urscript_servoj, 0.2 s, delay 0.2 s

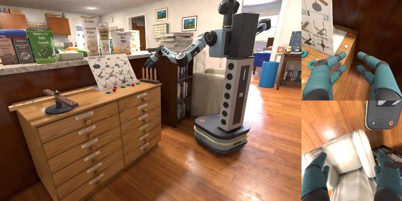R joints 35 119 -29 122 115 -85 -75, 322 -426 931, 0 0 -100, 0 100 0, 112, tips 19 -66 131, 19 66 131, -19 66 131, -19 -66 131. L joints -13 55 23 111 26 -74 136, 478 576 831, 54 49 -68, 67 -74 0, 25, tips 18 20 131, 19 -21 131, -19 -21 131, -19 21 131. Torso joints 566. Base. Camera -991 1278 1036, 84 -42 -34, -45 -89 -3
servoj([0.6024, 2.0798, -0.5103, 2.1340, 2.0013, -1.4774, -1.3009]) # right
rq_move(0) # right
set_thumb([0.019, -0.066, 0.131]) # right
set_index([0.019, 0.066, 0.131]) # right
set_middle([-0.019, 0.066, 0.131]) # right
set_ring([-0.019, -0.066, 0.131]) # right
servoj([-0.2199, 0.9542, 0.4059, 1.9306, 0.4502, -1.2972, 2.3737]) # left
rq_move(198) # left
set_thumb([0.018, 0.020, 0.131]) # left
set_index([0.019, -0.021, 0.131]) # left
set_middle([-0.019, -0.021, 0.131]) # left
set_ring([-0.019, 0.021, 0.131]) # left
set_torso([0.566])
set_base([0.000, 0.000, 0.0000])

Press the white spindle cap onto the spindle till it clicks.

servoj([0.6039, 2.0808, -0.5123, 2.1341, 2.0026, -1.4771, -1.3021]) # right
servoj([0.2057, 0.8785, -0.0022, 1.5194, 0.0801, -1.2464, 2.6451]) # left
rq_move(199) # left
set_thumb([0.018, 0.021, 0.132]) # left
set_index([0.019, -0.020, 0.131]) # left
